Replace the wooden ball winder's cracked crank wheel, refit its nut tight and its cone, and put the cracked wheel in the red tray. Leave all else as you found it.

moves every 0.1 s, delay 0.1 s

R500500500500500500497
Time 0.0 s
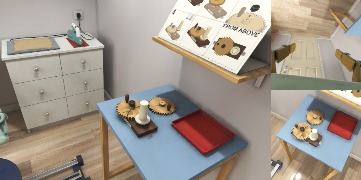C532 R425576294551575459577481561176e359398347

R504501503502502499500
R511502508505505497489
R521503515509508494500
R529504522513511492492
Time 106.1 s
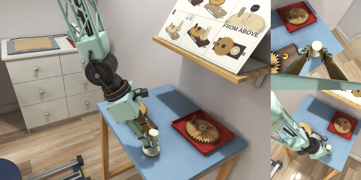C532 R524635371553585494488500401033e431456382

R499480501
R498467506500499501500
R498461513500498501500
R495465527500497501500
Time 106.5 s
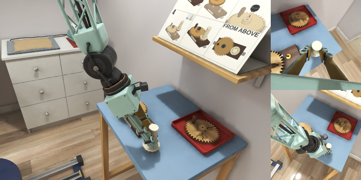C532 R523627372553584494488500401033e427449383

R492474540500496500500
R490480547500495500500
R490483547500495500500
R490487546501494501500
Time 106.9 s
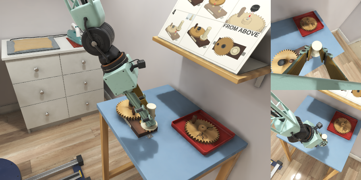C532 R520614387554584496494500400033e421438393

R492492543501494500500
R495501529
R498509515501498500500
R500510505
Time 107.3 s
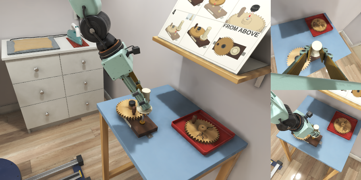C532 R516611404554584500500499400033e418434403

hold
hold
hold
R500503500
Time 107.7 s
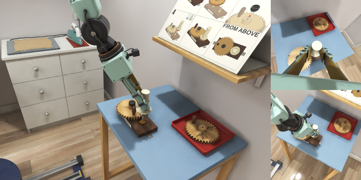C532 R516613405554584501501500400033e419436403

R500506500
R500508500500500500500
R500506500
R500503500
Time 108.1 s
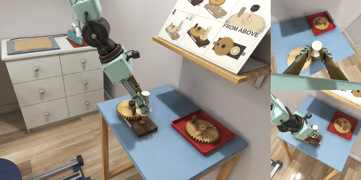C532 R516616405553585501501500400033e420438403

hold
hold
R500510500
R500519500
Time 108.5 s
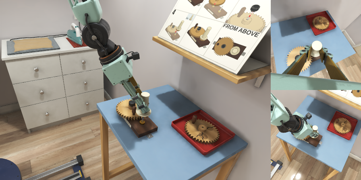C532 R516617405553585501501500400033e421438403

R500522500
R499516500
R499513500
R500511500
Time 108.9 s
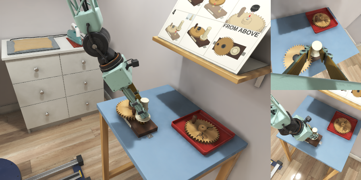C532 R516624405553585501501500400033e425444403

R500505500
hold
R500501500
hold
R500501500500500500516
